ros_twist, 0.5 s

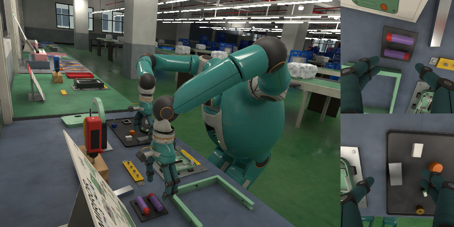R 453 -31 57, 1 0 -100, 29 -96 0, 94, tips 0 -56 146, 12 55 147, -12 55 147. L 509 389 68, 0 0 -100, 32 -95 0, 71, tips 0 45 146, 12 -43 147, -12 -43 147. Base. Camera 708 930 483, -35 -88 -31, -94 33 9

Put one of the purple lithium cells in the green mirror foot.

right_twist: {linear: {x: 0.000, y: 0.000, z: 0.000}, angular: {x: 0.00, y: 0.00, z: 0.00}}
right_gripper: {position: 0.095}
right_thumb: {thumb_x: 0.000, thumb_y: 0.000, thumb_z: 0.000}
right_index: {index_x: 0.000, index_y: 0.000, index_z: 0.000}
right_middle: {middle_x: 0.000, middle_y: 0.000, middle_z: 0.000}
left_twist: {linear: {x: 0.003, y: 0.000, z: -0.010}, angular: {x: 0.01, y: 0.00, z: 0.00}}
left_gripper: {position: 0.072}
left_thumb: {thumb_x: 0.000, thumb_y: 0.000, thumb_z: 0.000}
left_index: {index_x: 0.000, index_y: 0.000, index_z: 0.000}
left_middle: {middle_x: 0.000, middle_y: 0.000, middle_z: 0.000}
cmd_vel: {linear: {x: 0.000, y: 0.000}, angular: {z: 0.000}}
